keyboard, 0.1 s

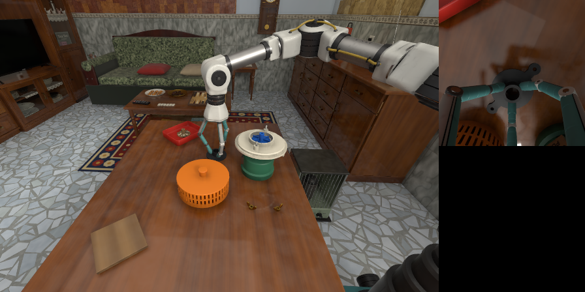R -10 452 631, 0 100 0, 98 0 -17, 28, tips 0 -19 199, 18 11 199, -18 10 199. Base. Camera 470, 0 56 83, 100 0 0

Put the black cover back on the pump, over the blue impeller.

> x15
